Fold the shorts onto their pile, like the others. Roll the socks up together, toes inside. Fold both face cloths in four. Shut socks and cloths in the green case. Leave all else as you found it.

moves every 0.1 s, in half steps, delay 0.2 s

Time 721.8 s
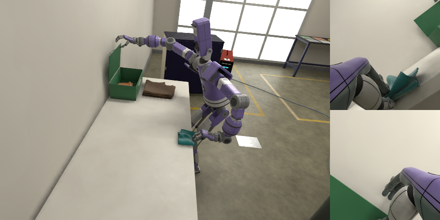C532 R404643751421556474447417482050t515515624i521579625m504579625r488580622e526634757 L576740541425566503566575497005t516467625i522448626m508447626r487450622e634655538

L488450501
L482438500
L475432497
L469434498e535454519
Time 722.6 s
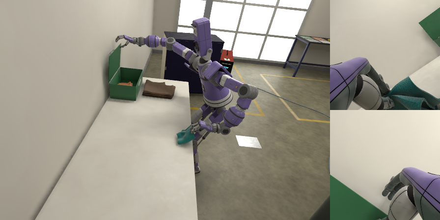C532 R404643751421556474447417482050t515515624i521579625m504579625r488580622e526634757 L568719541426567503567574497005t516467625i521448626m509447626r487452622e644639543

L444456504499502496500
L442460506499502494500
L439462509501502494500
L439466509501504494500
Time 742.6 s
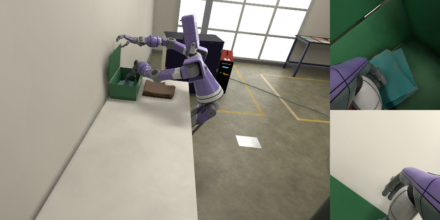C532 R405643753421556476447417483050t515515624i521579625m504579625r488580622e528640785 L438729725518598499598482495056t515489624i521418625m504418626r488418621e499678663

L498492500
L500484500500500500500
L498476500500500502500
L494468499501500504500
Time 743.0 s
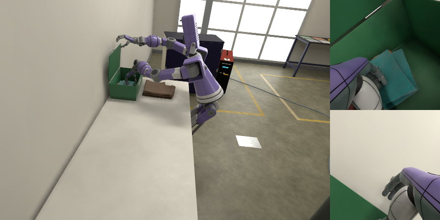C532 R405643753421556476446417483050t515515624i521579625m504579625r488580622e528640785 L438728725519598499598481495056t515489624i521418625m504418626r488418621e499677664

L492460500500500508500
L490454500501500512500
L486456501501500514500
L486462501501500514500e490482490
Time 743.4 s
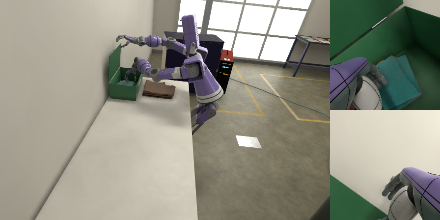C532 R405643753421556476447417483050t515515624i521579625m504579625r488580622e528640785 L436721725515599499599485495056t515489624i521418625m504418626r488418621e498676663

L490476500e492486493
hold
L500500500500500500500
hold
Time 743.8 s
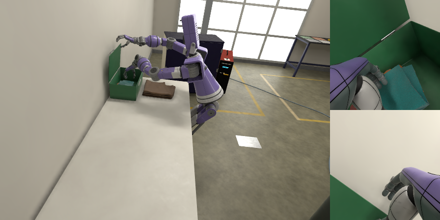C532 R405643753421556476447417483050t515515624i521579625m504579625r488580622e528640785 L434714725507600500600493495056t515489624i521418625m504418626r488418621e496673661

L500498500t500503500i500497500m500497500r500497500
L498482498500500502500t500508500i500492500m500492500r500491500
L497460497501502504500t500509500i500491500m500491500r500491500
L496436493500504508500
L497422486500506510500
L496420472500510508500
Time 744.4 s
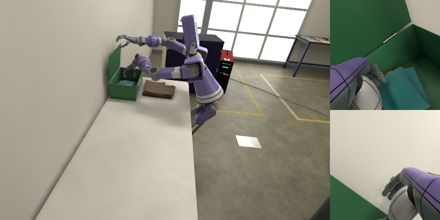C532 R405643753421556476447417483050t515515624i521579625m504579625r488580622e528640785 L433709725505600500600495494072t515496624i521409625m504410626r488409621e495670659

L497428458501512504500
L498440441500514500500
L501450428500514500500e490486426
L504460422500514500500e495490419
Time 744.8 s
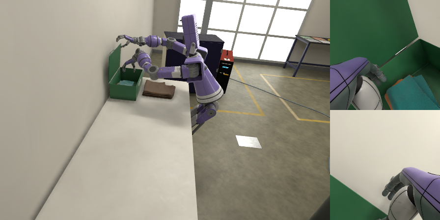C532 R405643753421556476447417483050t515515624i521579625m504579625r488580622e528640785 L433695720500600500599500488075t515498624i521408625m504408626r488408621e493667653

L505468419500514498500
L509476416500516498500
L511482416500516498500
L512484414500518500500
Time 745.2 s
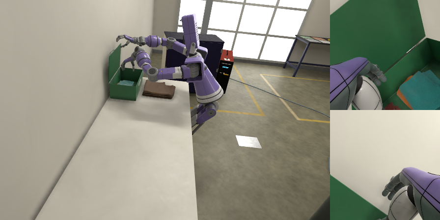C532 R405643753421556476447417483050t515515624i521579625m504579625r488580622e528640785 L433686704499600500598501478075t515498624i521408625m504408626r488408621e492665637

L515486415500518500500
L515488415500518498500
L515492415500518498500
L515494415500518498500e531496424
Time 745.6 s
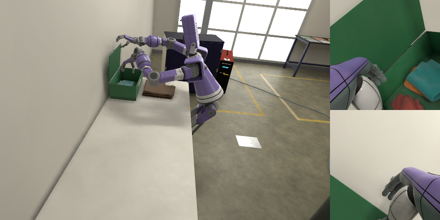C532 R405643753421556476447417483050t515515624i521579625m504579625r488580622e528640785 L436682686499600500594501466075t515498624i521408625m504408626r488408621e495667620

L516496413500518498500
L517496415500518500500
L517500417500518500500
L519502414500518498500
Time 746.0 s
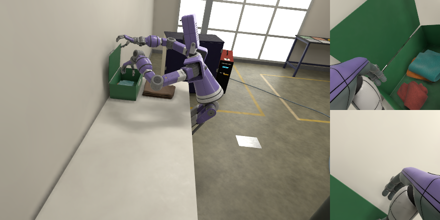C532 R405643753421556476447417483050t515515624i521579625m504579625r488580622e528640785 L439681668500600500589500454075t515498624i521408625m504408626r488408621e502667604

L519504416500518498500
L516504423500518500500
L516504433500516500500
L512504448500512498500
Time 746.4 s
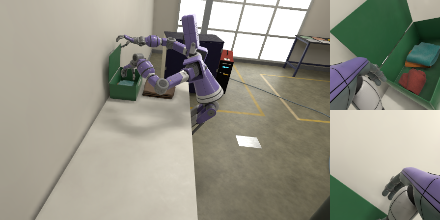C532 R405643753421556476447417483050t515515624i521579625m504579625r488580622e528640785 L443681651500600500582500443075t515498624i521408625m504408626r488408621e511666591

L509504465500508498500
L504502483
hold
hold
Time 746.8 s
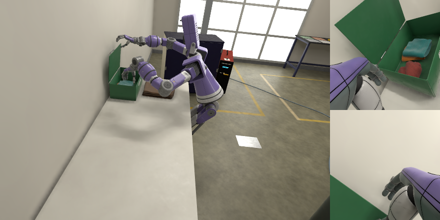C532 R405643753421556476447417483050t515515624i521579625m504579625r488580622e528640785 L446682640500600500576500435075t515498624i521408625m504408626r488408621e517665584

R508502500502500498500
R518504498501500494500
R528506498502500491500 L500500500
R534510497502500489500
